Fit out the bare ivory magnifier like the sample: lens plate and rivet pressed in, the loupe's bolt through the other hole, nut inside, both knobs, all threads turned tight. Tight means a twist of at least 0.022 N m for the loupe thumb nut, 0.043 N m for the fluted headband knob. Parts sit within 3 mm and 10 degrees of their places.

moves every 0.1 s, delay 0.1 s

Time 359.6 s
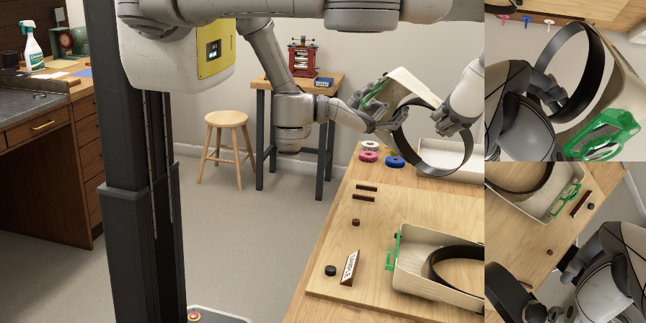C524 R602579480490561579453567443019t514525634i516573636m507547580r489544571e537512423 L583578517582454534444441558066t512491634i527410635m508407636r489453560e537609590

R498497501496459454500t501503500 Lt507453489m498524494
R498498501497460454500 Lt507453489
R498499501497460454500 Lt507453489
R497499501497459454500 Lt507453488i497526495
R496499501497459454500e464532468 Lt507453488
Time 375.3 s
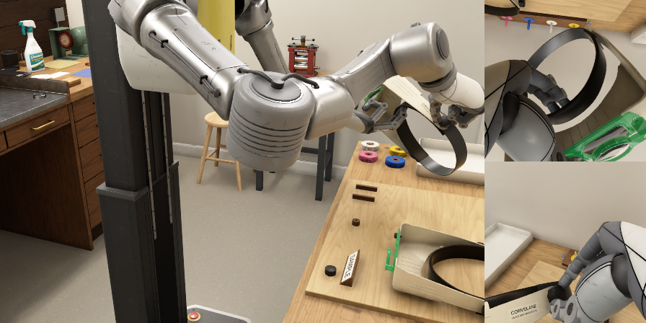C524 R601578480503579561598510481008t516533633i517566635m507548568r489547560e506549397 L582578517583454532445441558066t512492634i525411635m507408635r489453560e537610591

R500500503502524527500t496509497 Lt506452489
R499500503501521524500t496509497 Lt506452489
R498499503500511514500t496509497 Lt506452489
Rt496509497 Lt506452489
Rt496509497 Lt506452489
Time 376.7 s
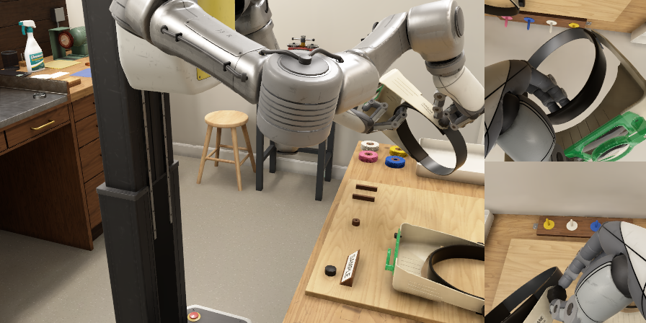C524 R602578480496577564578542454008t516533633i517566635m507548568r489547560e515543402 L582578517583454532445441558066t512492634i525411635m507408635r489453560e537610591

R498499503500501501500t496509498 Lt506452489
R498500502501511513500t496509498 Lt506452488
R499500502503524528500t496509498e527480519 Lt506452488i499524496
R500500502504534538500t496509497 Lt506452489
R500500502503536541500t496509497 Lt506452489i498524496
R498499503501524530500t495510497 Lt506452489
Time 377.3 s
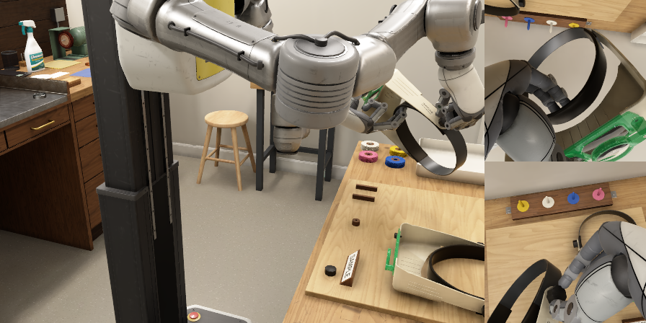C524 R602578480492572569544564438008t516533634i517566635m507548568r489547560e523538407 L582578517583454532445441558066t512492634i526411635m507408635r489453560e537610591

R497497503500510514500t496512497i503487496 Lt506452489
R496498502t496512497 Lt506452488
Rt496512497i502487496 Lt506452488
Rt496511497 Lt506452489m498522496
Rt496512497 Lt506452489
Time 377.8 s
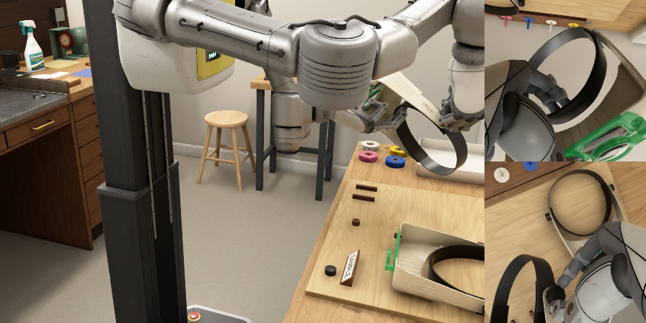C524 R602578480490569572511573432008t516533634i518565635m507548568r489547560e529535413 L582578517583454532445441558066t512492634i526411635m507408635r489453560e537610591

Rt496512497 Lt506452489
Rt496512497 Lt506452489
Rt496512496 Lt506452489
Rt496512496 Lt506452489
Rt496511496 Lt506452489
Rt496511497 Lt506452489
Rt496511497 Lt506452489
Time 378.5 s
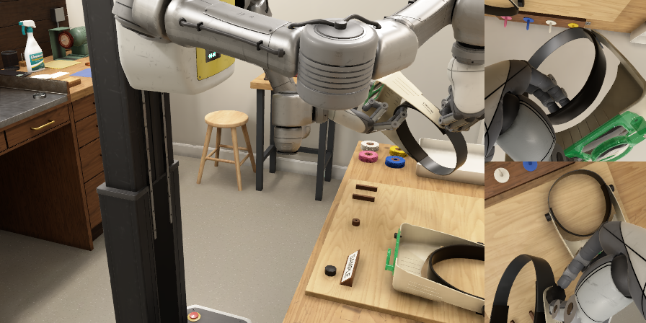C524 R602578480490569572511573432008t516532634i518565635m507548568r489547560e529535413 L582578517583454532445441558066t512492634i526411635m506408635r489453560e537610591

Rt496512497 Lt506452489
Rt496512497 Lt506452489
Rt496512497 Lt506452489
Rt496512497 Lt506452489
Rt496512497 Lt506452489
Rt496512496 Lt506452489
Rt497512496 Lt506452489
Rt497512496 Lt506452489
Rt497511497 Lt506452489
Rt497511497 Lt506452489
Rt497511497 Lt505452489
Rt497512497 Lt505452489
Rt497512497 Lt505452489
Rt497512497 Lt505452489
Rt497512497 Lt505452489
Rt497512497 Lt505452489
Rt497512497 Lt505452489
R497499503501500501500t497512496 Lt505452489
R498499502502511513500t497512496 Lt505452489m499522497
R498500502503524528500t497511496e517489521 Lt505452489
R498500503503532537500t497512497e523475527 Lt505452488m499522496
R498500503503534539500t497512497e521466527 Lt505452488
R498498502502524527500t498513496i501489496e516473521 Lt505452489
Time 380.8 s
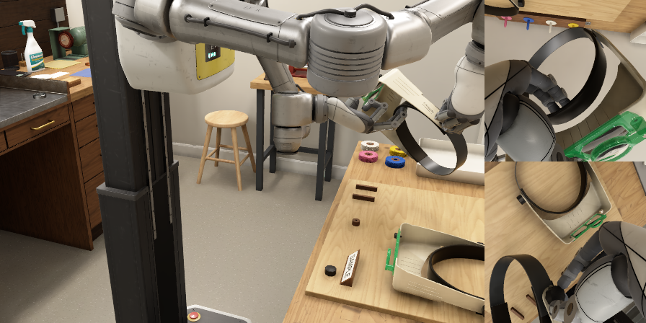C524 R602579480490563577468572438008t516532634i518564635m507548568r489547560e534530419 L582578517583454532445440558066t512492634i526411635m507408635r489453560e537609591

R498497501501510512500t498513496 Lt505452489
Rt498515496i501489496 Lt505452488
R497499500t498511497i501492498 Lt505452489m499523496
Rt500506499i500498500m500500501 Lt505452489
Rt500507498i501497499 Lt505452489
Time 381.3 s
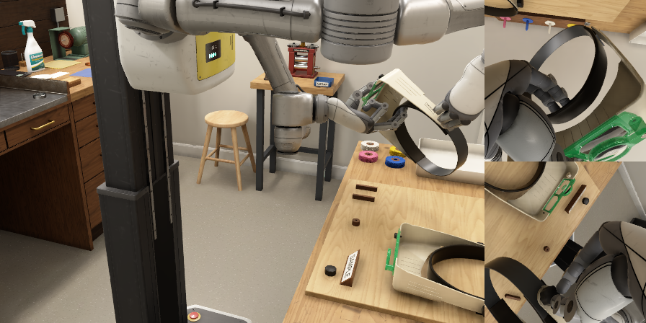C524 R602578480493559581439561450000t517538632i518557632m507548568r489547560e538523423 L582578517583455533444440558066t512492634i526411635m507408635r489453560e537610591

Rt500508498i501496499 Lt505452489
Rt500506498i500498499 Lt505452489
Rt500503499i500499500m500500499 L499498500t505452489
Rt499501500i499502501 Lt505452489
Rt499500500i499503501m500500501r500499501 Lt505452489
Rt499498500i499504501r500499502 Lt506452489
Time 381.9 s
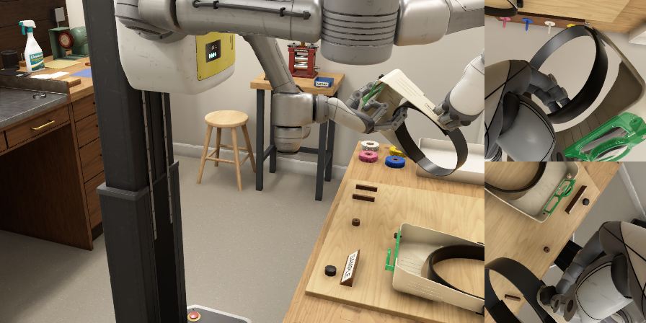C524 R602578480492559580439561449000t517539633i518557633m507548568r489547560e538523423 L583578517583455533444440557066t512492634i527411635m508408635r489453560e537610591

Ri499504501m500499503r500499503 Lt506452489
Rt499497501i499504501m500499503r500499503 Lt506452489
Ri499505502m500499509r500498508 Lt506452489
Rt499498502i499504501r500498508 Lt506452489
Lt506452489
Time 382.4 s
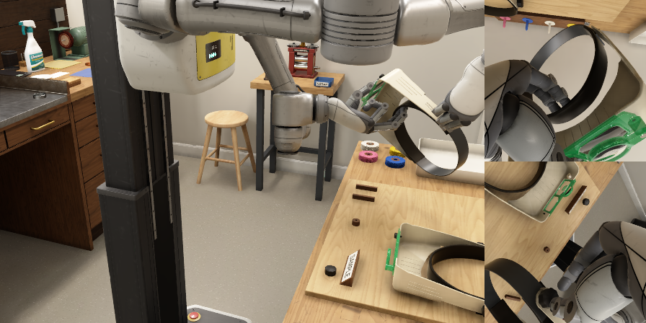C524 R602578480492559580439561449004t516535634i517564635m507547573r489545566e538523423 L583578517583455533444440558066t512492634i527411635m508408635r489453560e537610590

Ri500501500m499500502 Lt506452489
Rm499500502 Lt506452489
Lt506452489
Rm500500501 Lt506452489
Lt506452489
Rt500500499 Lt506452489
Rt500500499 Lt507452489
Lt507452489
Rt500500501 Lt507452489
Rt500500501 Lt507452489
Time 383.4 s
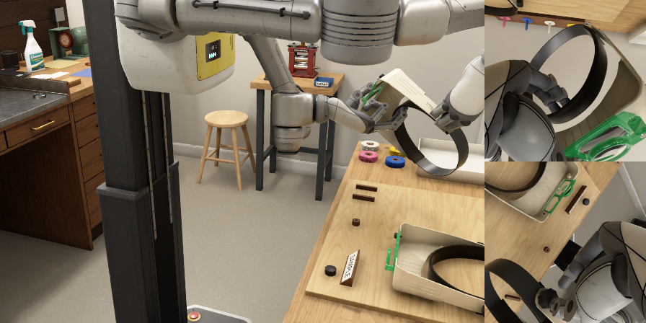C524 R602578480492559580439561449005t516535634i517566636m507547580r489544571e538523423 L583578517583455533444440558066t512492634i527411635m508408635r489453560e537610590

Lt507452489
Lt507452489
Lt507452489
Rt500498500i500501500 Lt507452489
R498498501t499494500i499505500 Lt507452489
R498498500500497497500t498490500i499508500e501490501 Lt507452489
R499498501498484483500t498490500 Lt507452489
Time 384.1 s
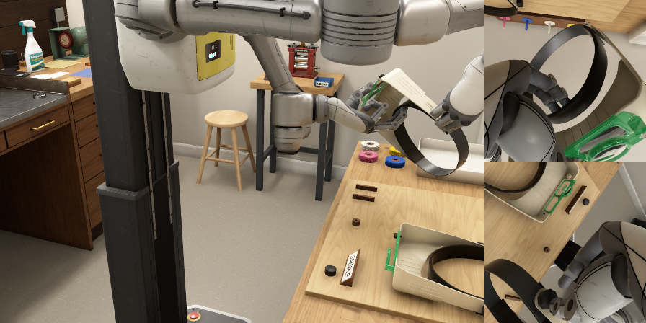C524 R602578480492559580439561449007t516534634i517567636m507547580r489544571e538523423 L583578517583455533444440558066t512492634i527411635m508408635r489453560e537610590

R501498502497469467500t499493499 Lt507452488
R500497503497460459500t500497499 Lt507452488
R500497502497459457500t500502500 Lt507452488
R500497501497459457500 Lt507452488
R500497501498459457500t500503501 Lt507452488
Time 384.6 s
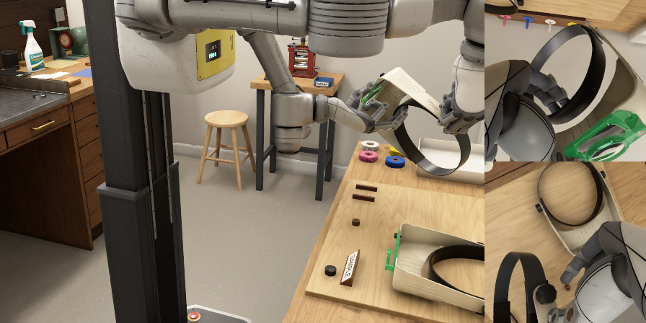C524 R602578480486568572509573432020t514524634i516574636m507547580r489544571e531520413 L583578517583454533444441558066t512492634i526411635m507408636r489453560e537610590

R500497502499458457500t500502500 Lt508452488
R500497502500458458500 Lt508452488
R499498502500459457500 Lt508452488
R499498501501459457500 Lt508452488
R499498501501460459500e472521483 Lt508452488
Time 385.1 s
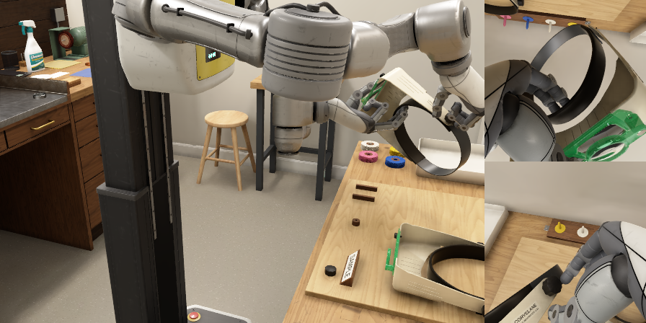C524 R603578481492579560591531472017t515527634i516574636m507547580r489544571e515530399 L583578517583454533444441558066t512491634i526411635m507408636r489453560e537610590

R499499501501461461500 Lt508452488
R500499502502472472500 Lt508452489
R502499501502485484500 Lt508452489
R501497501501493494500i501497499 Lt508452489
R500498501500498498500 Lt508452488
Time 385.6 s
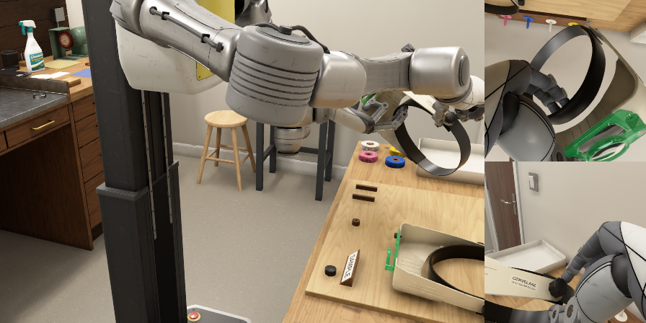C524 R604578481503580560594477526018t515527634i516575636m507547580r489544571e507533393 L582578517583454533444441558066t512492634i526411635m507408636r489453560e537609591

Lt508452488
Lt508452489
Lt508452489
Lt508452489
Ri499500500 Lt508452489
Lt508452489
Lt508452489
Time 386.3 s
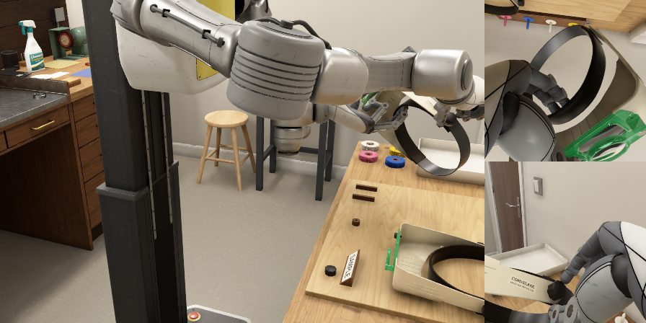C524 R604577481503580560593475528017t515527634i516574635m507547580r489544571e507532393 L583578517583454533444441558066t512492634i526411635m507408636r489453560e537609591

Lt508452489
Lt508452489
Ri500500501 Lt508452489
Lt508452489
Lt508452489
Lt508452489
Ri500499499 Lt508452489
Ri500498499 Lt508452489
Lt508452489
Lt508452489
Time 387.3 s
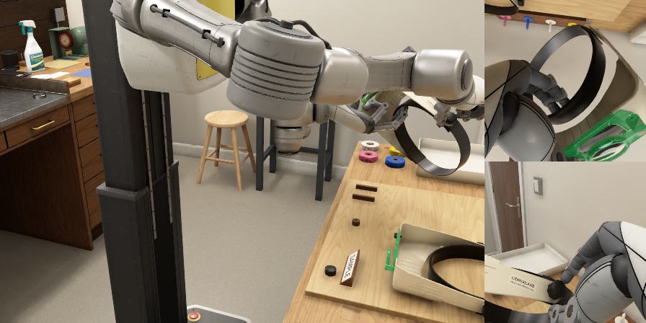C524 R604577481503580560593475528017t515527634i516574635m507547580r489544571e507532393 L583578517583454533444441558066t512492634i526411635m507408636r489453560e537609591

Lt508452489
Lt508452489
Lt508452489
Lt508452489
Lt508452489
Lt508452489
Lt508452489
Ri499500500 Lt508452489
Lt508452489
Lt508452489
Lt508452489
Lt508452489
Lt508452489
Lt508452489
Lt508452489
Ri500499499 Lt508452489
R499499502499499500500 Lt508452489
R502499505497498500500 Lt508452489
R503499507496497500500e511488506 Lt508452489
R502499506i500500501 Lt508452489
R500498503 Lt508452489
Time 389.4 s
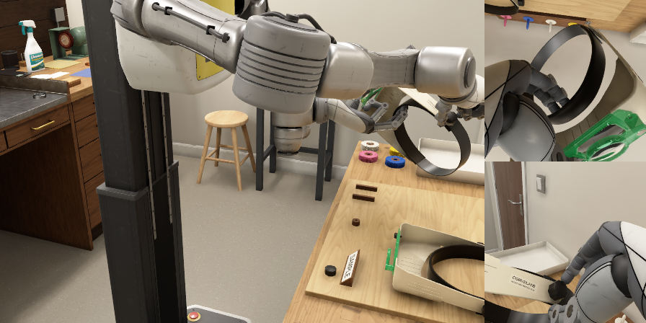C524 R605578482502582558592476531017t515527634i516573635m507547580r489544571e509530394 L582578517583454533444441558066t512492634i526411635m507408636r489453560e537609591

Lt508452489m499523495
Rt500502500i500498500 Lt508452489
Rt501505500i500494500 Lt508452489
Lt508452489
Rt501504500i501494500 Lt508452489
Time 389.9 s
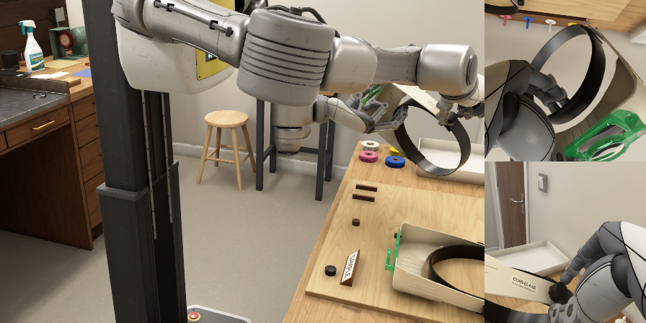C524 R605577482501582557592477532014t515530634i516572636m507547580r489544571e510529395 L582578517583454533444441558066t512492634i526411635m507408636r489453560e537609590

Rt500504500 Lt508452489
Rt500503499i501494498 Lt508452489
Rt500508497i501489496m500500497r500500497 Lt508452489
Rt501513496i502485495 Lt508452489
Rt501514496i502487496m500500496r500500497 Lt508452489
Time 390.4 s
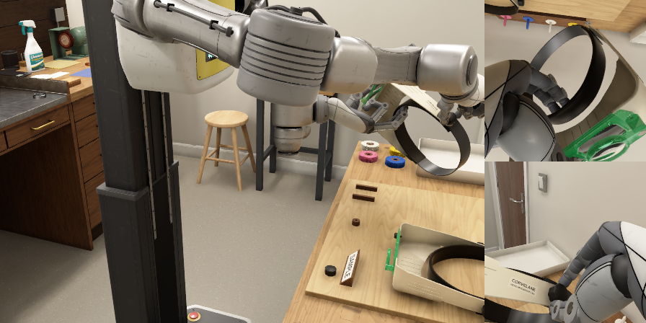C524 R605577482501582557592477532008t516532634i517567635m507547579r489544569e510529395 L582578517583454533444441558066t512492634i526411635m507408636r489453560e537609591

Rt501514496m500500497r500500497 Lt508452489
Rt501514496m500500497r500500497 Lt508452489
Rt501513496m500500497r500500497 Lt508452489
Rt501513496m500500497r500501497 Lt508452489
Rt501513496m500500497r500501497
Rt501513497m500500497r500501497
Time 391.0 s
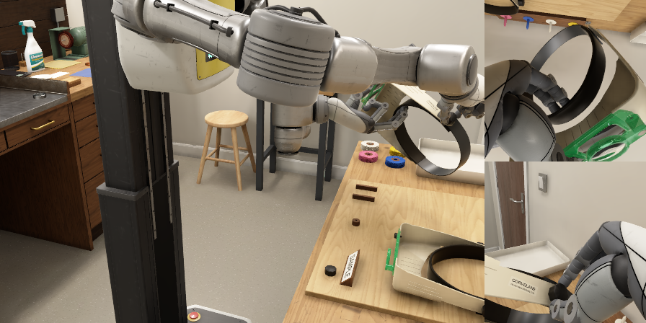C524 R605577482501582557592477532008t516533634i517567635m507547573r489544564e510529395 L583578517583454533444441558066t512492634i526411635m507408636r489453560e537609591

Rt501513497m500500497
Rt501513496m500501497r500501498
hold
hold
hold
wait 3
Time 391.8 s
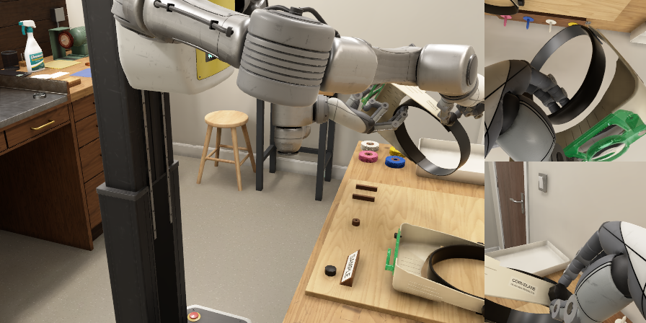C524 R605577482501582557592477532008t516533634i517567635m507548568r489546560e510529395 L583578517583454533444441558066t512492634i526411635m507408636r489453560e537609591

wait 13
Lt509452488m498523494
hold
hold
R499500502499507507500 Lm499523495
R499500502499515514500
R500499502498519518500
R500498502498518517500
R499498502499512511500
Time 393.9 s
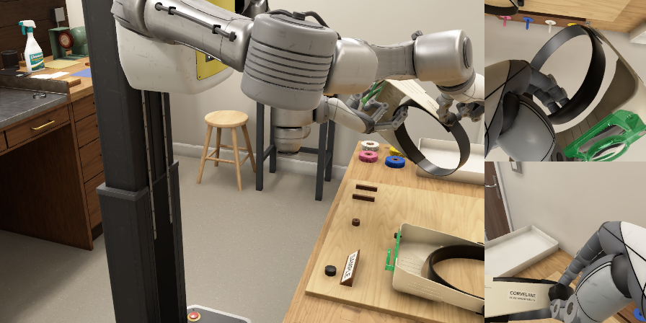C524 R605578482496583556599496512008t516533634i517567635m507548568r489546560e511530395 L582578517583454533444441558066t512492634i526411635m507408636r489453560e537609591

hold
hold
hold
hold
hold
hold
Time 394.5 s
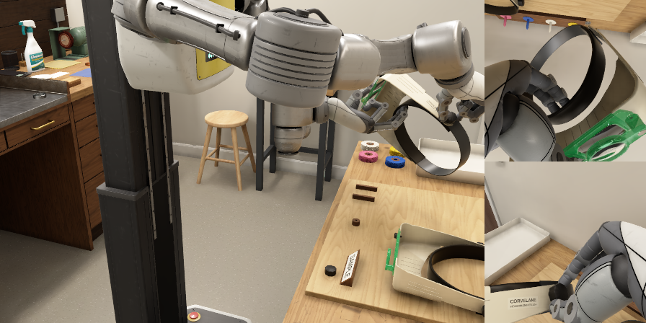C524 R605577482495583556600502505008t516533634i517567635m507548568r489546560e512530396 L583578517583454533444441558066t512492634i526411635m507408636r489453560e537609591

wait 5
R500500502498516516500
R500500501497532532500e526477519
R501499502496540539500
R501499502496541540500
R501499501495541540500
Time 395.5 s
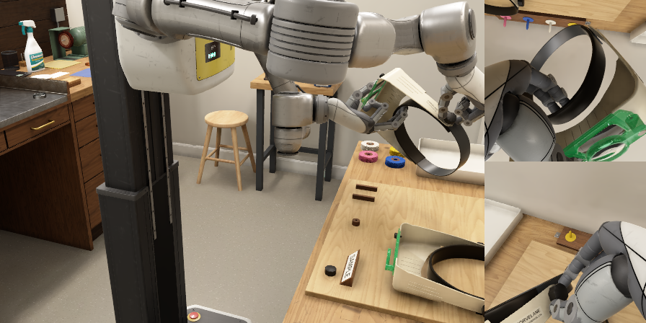C524 R605578482486581558589536471008t516533634i517567635m507548568r489546560e520523402 L582578517583454533444441558066t512492634i526411635m507408636r489453560e537610590

R500499500495538537500
R499498501496525524500
R498498501498510510500
hold
hold
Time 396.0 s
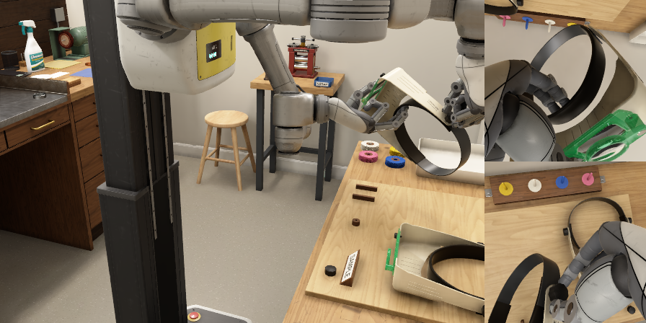C524 R606578483479574563536566434008t516533634i517567635m507548568r489546560e532515416 L583578517583454533444441558066t512492634i526411635m507408636r489453560e537610590

hold
hold
hold
hold
hold
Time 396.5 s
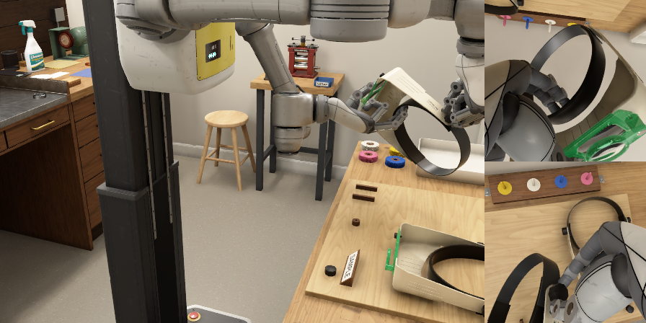C524 R605577483478575563536566434008t516533634i517567635m507548568r489546560e533515416 L583578517583454533444441558066t512492634i526411635m507408636r489453560e537610590

hold
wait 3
R499500500499516515500
R499500499498532531500e525494537
R500500500497540539500t503514496i501488496r500501500
R500500501496540539500
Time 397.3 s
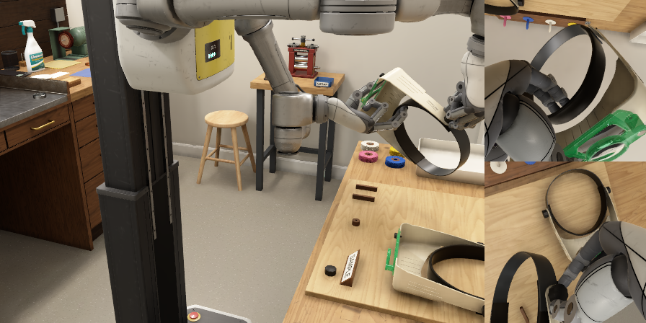C524 R605577482478569569497570428008t516533634i517566635m507548568r489546560e537514422 L582578517583454533444441558066t512492634i526411635m507408636r489453560e537610590

R499500500496539539500 Lt508452489
R497499498496536536500e522509552 Li497525496m499524494
R497499498498523523500 Lt508453489
R498498498499509509500t504514496i501491498 Lt508453489
Lt508454489m498526494
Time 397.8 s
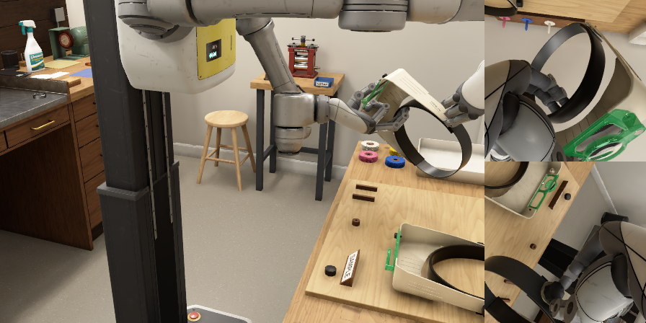C524 R606578483482561577428545448006t516534634i517564634m507548568r489547560e547516443 L583579517583455533444440557066t512490634i526409635m507407636r489453560e537609590

Lt508454489
Lt508454489
Lt508454489
Lt508454489
Lt508454489
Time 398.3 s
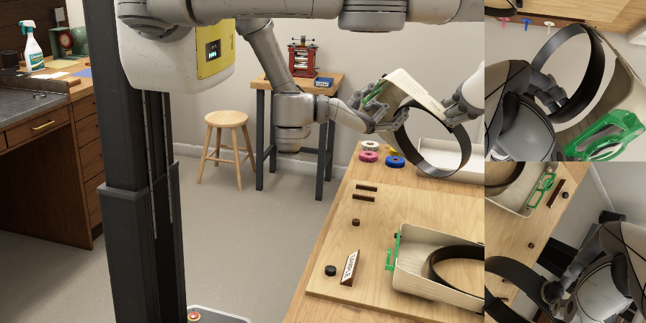C524 R605578483482561577428545447005t516535633i517564635m507548568r489547560e547516444 L583579517583455533444440557066t512490634i526409635m507407636r489453560e537609590

Lt508454489
Lt508454489
Lt508454489
Lt508454489
Lt508454489
Rt502507498i501495498 Lt508454489
R501499498t500501500i500499500 Lt508454489
R502498498500494493500t500499500i500501500 Lt508454489
R502498499501479478500e493486481 Lt507454489m499525494
R500498499502467466500t500500499i500500499 Lt507454489
R497497499503461462500i500500499 Lt507453489
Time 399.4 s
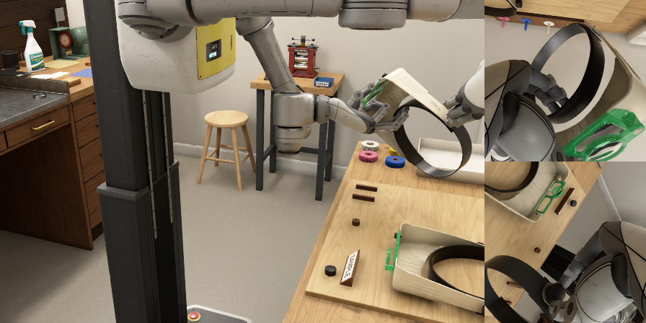C524 R607578483480563575441553439010t515532634i517567635m507548568r489547560e546514441 L583579517583455533444440557066t512491634i526410635m507407636r489453560e537610590

R497497500503461462500t500497500i500503500 Lt507453489
R498497501504461461500t499495500i500507500m500500502r500498505 Lt507453489
R498498501503468468500t499495500m500499508 Lt507453489
R498498501502482483500t500498500m500499505r500499506 Lt507453489
Rt500500501m500500507r500499506 Lt507453488
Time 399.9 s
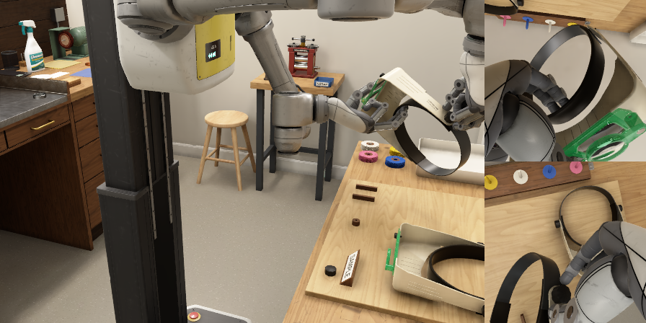C524 R606577483478574563530567432017t515527633i517573635m507547571r489545564e534509419 L582578517583454533444441558066t512491634i525410635m507407636r489453560e537610590

Rt500500501m500501504r500499505 Lt507453488
R499500501 Lt507453488
Ri500499500m500500502r500500502 Lt507453489i498526496
Lt507453489
R498500499500500499500m500500502 Lt507453488
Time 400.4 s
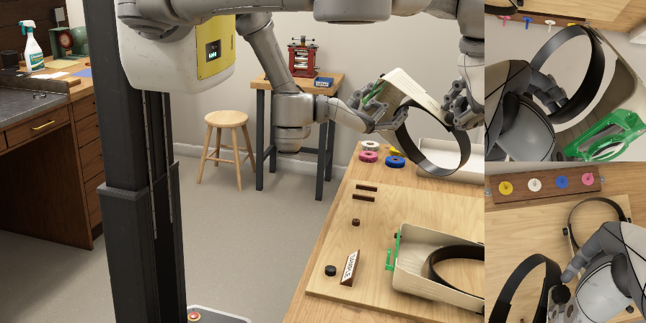C524 R606577483478574563536566434018t515527634i517575635m507548578r489544571e533510417 L583578517583454533444441558066t512491634i525410635m507407636r489453560e537610590

Lt507453488
R498500500m500500501 Lt507453489
Lt507453489
Lt507453489
Lt507453489
Lt507453489
Lt507453489i498526496
Lt507453489
Lt507453489
Lt507453489
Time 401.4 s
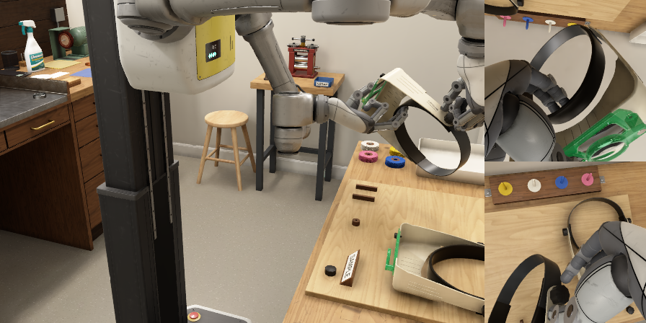C524 R606577482478575563536566434018t515527634i517574635m507547580r489544571e533510417 L583578517583454533444441558066t512491634i526410635m507407636r489453560e537610590

Lt507453489
Lt507453489
Lt507453489
Rt501503500 Lt507453489
R497499500t501505500i500496501 Lt506453489
Rt501505500i500493501 Lt506453489
R497499499t501505500i500496500 Lt506453489
Rt501504500i500495499 Lt506453489
Rt500505499i500494499r500500499 Lt506453489
Rt501509497i501489497m500500497r500500497 Lt506453489
Rt501512496i502487496 Lt506453489
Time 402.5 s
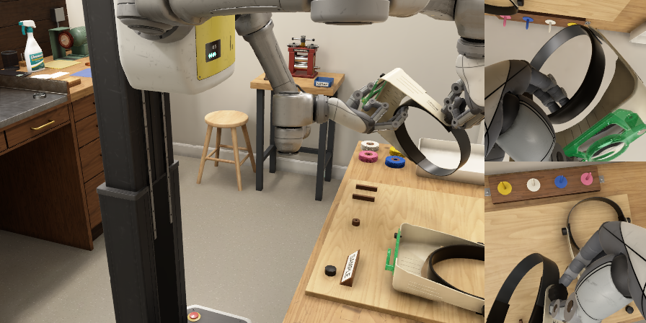C524 R605577482478575563537566434009t516533635i516568636m507547580r489544571e532510416 L583578517583454533444441558066t512491634i526410635m507407636r489453560e537610590

R499499501500502501500t501513496m500500496r500500497 Lt506453489
R499499501499506506500t501514496i502488496m500500497r500500497 Lt506453489
R499499500499511511500t501514496i502487496m500500497r500500497 Lt506453489
R499500501499513513500t501514496m500500497r500500497 Lt506453489
R499500501499514513500t501515496m500500497r500501497 Lt506453489
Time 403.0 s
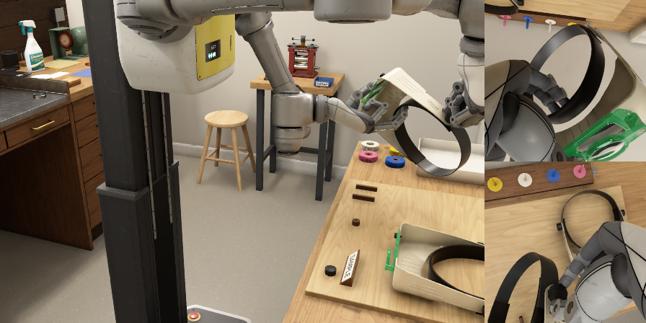C524 R605577482478573564526568431007t516533634i517566635m507548575r489544566e534509419 L583578517583454533444441558066t512491634i526410635m507407636r489453560e537610590

R499499500498514513500t501515496m500500497r500501497e512498519 Lt506453489
R499498500498513513500t501515496m500500497r500501497 Lt506453489
R499498500499508508500t501515496m500500497 Lt506453489
R499499500t502517495m500500497r500501498 Lt506453489
Rt502516495m500501498 Lt506453489
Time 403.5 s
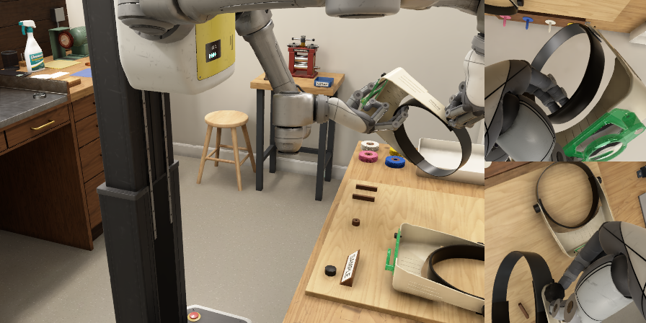C524 R605577482477570568495569428007t516533634i517564635m507548570r489545561e539509426 L583578517583455533444441558066t512491634i526410635m507407636r489453560e537610590

Rt502516495r499501499 Lt506453489
Rt502516495 Lt506453489
Rt501515496 Lt506453489
Rt501515496 Lt506453489
Rt501515496 Lt506453489
Rt501515496 Lt506453489
Rt501514496i501491497 Lt506453489
Rt501513496 Lt506453489
Rt501513496i501492497 Lt506453489
Rt501513496 Lt506453489
Rt501515495i501491497 Lt506453489
Rt502516495i502490497 Lt506453489
Rt501513496i501491497 Lt506453489
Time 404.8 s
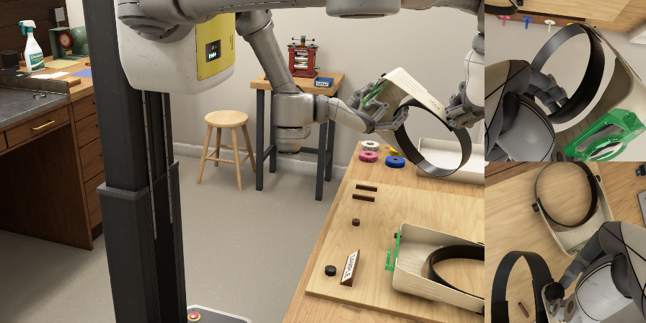C524 R605577482477570568495569428009t515532634i517565635m507549568r488546560e539509426 L583578517583454533444441558066t512491634i526410635m507407636r489453560e537610590

Rt500505499i500496499 Lt506453489
Rt500499500i500500499 Lt506453489
Ri500501500 Lt506453489
Rt500500499i500501500 Lt506453489
Ri500501500 Lt506453489
Rt500499500i500502500 Lt506453489
Rt499495500i499506500m500500502r500499502 Lt506453489
Rt499493500i500509501m500498504r500499506 Lt506453489
Rt499495500m500497506 Lt506453489
Rt500498500i500504500m499500507r501499506 Lt506453489
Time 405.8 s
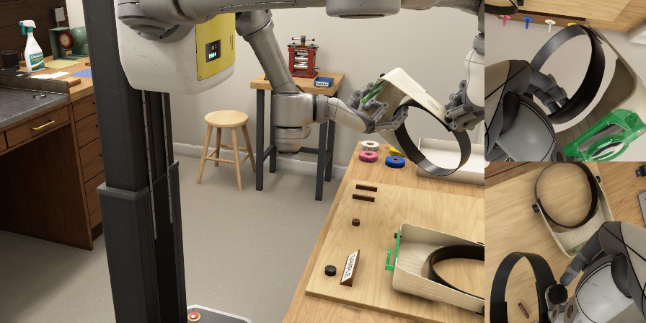C524 R605577482477570568495569428018t515526634i516572635m507548570r488545563e539509426 L583578517583454533444441558066t512491634i526410635m507407636r489453560e537610590

Rm499500507r501499505 Lt506453489
Rt500501500r500499504 Lt506453489
Rr500499503 Lt506453489
R498499500m500501502 Lt506453489
R499495496500498499500 Lt506453489
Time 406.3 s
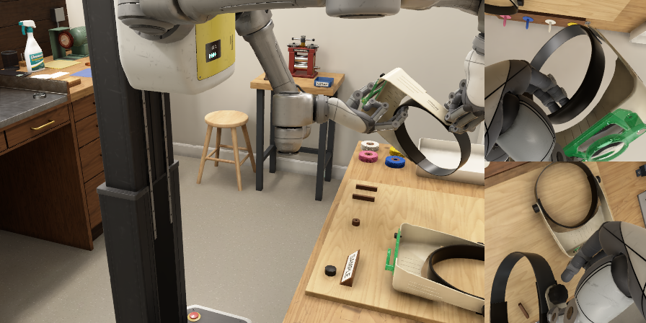C524 R605577482477570568495569428021t514525634i517577635m507546579r489544571e539509426 L583578517583454533444441558066t512491634i526410635m507407636r489453560e537610590

R499490492500496497500 Lt506453489
R499486489501493492500 Lt506453489
R499485487501488488500 Lt506453489
R499483485502479480500 Lt506453489
R499482485503471472500 Lt505453489
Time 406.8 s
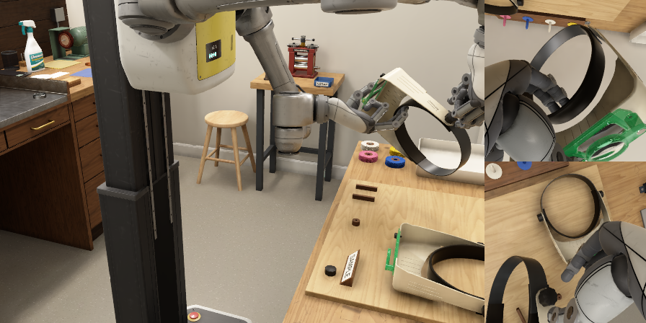C524 R606573478477571566510569428021t514525634i517577635m507547580r489543571e535506421 L583578517583454533444441558066t512491634i526410635m507407636r489453560e537610590

R499482485503466467500e467502460 L498500500497500500500t505453489
R499482485503465465500e464507460 L498501500493501500500t505453489
R498482485504464465500e463514462 L498502500487501500500t505453489
R498482485504464465500e464519466 L499503501482501500500t505453489
R498484484503465466500e464521470 L498505501474500501500t505453489
